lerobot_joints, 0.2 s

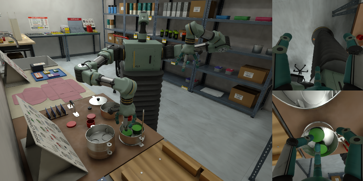R joints 83 33 -89 91 -130 105 39, 540 -173 939, 1 0 -100, -97 24 -1, 52, tips 0 -21 147, 55 32 147, -16 9 147. L joints 117 60 -72 138 -98 133 1, 267 257 1186, 0 0 -100, 81 -58 0, 142, tips 0 82 147, 71 -41 147, -71 -41 147. Torso joints 404. Base. Camera 1242 -264 1499, -88 17 -43, 17 98 4
{"right_j1.pos": 83.5, "right_j2.pos": 33.4, "right_j3.pos": -88.9, "right_j4.pos": 91.2, "right_j5.pos": -129.7, "right_j6.pos": 105.3, "right_j7.pos": 38.8, "right_grip.pos": 37, "right_thumb_x.pos": 0.0, "right_thumb_y.pos": -20.9, "right_thumb_z.pos": 146.6, "right_index_x.pos": 54.9, "right_index_y.pos": 31.7, "right_index_z.pos": 146.5, "right_middle_x.pos": -15.8, "right_middle_y.pos": 9.1, "right_middle_z.pos": 147.2, "left_j1.pos": 117.1, "left_j2.pos": 59.6, "left_j3.pos": -72.2, "left_j4.pos": 137.8, "left_j5.pos": -98.2, "left_j6.pos": 133.3, "left_j7.pos": 1.3, "left_grip.pos": 100, "left_thumb_x.pos": 0.0, "left_thumb_y.pos": 82.0, "left_thumb_z.pos": 146.6, "left_index_x.pos": 71.1, "left_index_y.pos": -41.1, "left_index_z.pos": 146.5, "left_middle_x.pos": -71.1, "left_middle_y.pos": -41.0, "left_middle_z.pos": 146.5, "t1.pos": 403.7, "forward.pos": 0.0, "left.pos": 0.0, "turn_left.pos": 0.0}

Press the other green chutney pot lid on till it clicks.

{"right_j1.pos": 81.2, "right_j2.pos": 33.3, "right_j3.pos": -89.2, "right_j4.pos": 90.0, "right_j5.pos": -129.8, "right_j6.pos": 103.7, "right_j7.pos": 38.6, "right_grip.pos": 37, "right_thumb_x.pos": 0.0, "right_thumb_y.pos": -21.0, "right_thumb_z.pos": 146.6, "right_index_x.pos": 54.7, "right_index_y.pos": 31.3, "right_index_z.pos": 147.3, "right_middle_x.pos": -15.9, "right_middle_y.pos": 9.1, "right_middle_z.pos": 147.1, "left_j1.pos": 117.1, "left_j2.pos": 59.7, "left_j3.pos": -72.2, "left_j4.pos": 137.7, "left_j5.pos": -98.3, "left_j6.pos": 133.3, "left_j7.pos": 1.2, "left_grip.pos": 100, "left_thumb_x.pos": 0.0, "left_thumb_y.pos": 82.0, "left_thumb_z.pos": 146.6, "left_index_x.pos": 71.1, "left_index_y.pos": -41.1, "left_index_z.pos": 146.5, "left_middle_x.pos": -71.1, "left_middle_y.pos": -41.0, "left_middle_z.pos": 146.5, "t1.pos": 403.7, "forward.pos": 0.0, "left.pos": 0.0, "turn_left.pos": 0.0}
